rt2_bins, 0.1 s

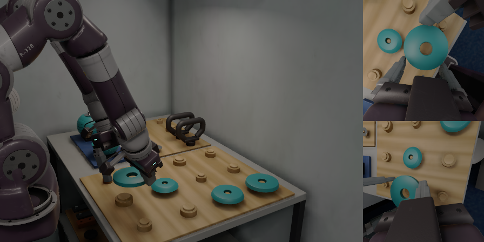R 380 -102 112, 37 31 -88, 28 -94 -21, 0. L 338 -6 104, 12 -37 -92, -95 -32 0, 88. Base. Camera 11 -875 579, 49 81 -33, 86 -51 1

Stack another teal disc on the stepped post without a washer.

0 132 147 134 128 129 135 255 130 146 134 128 128 134 28 128 128 128
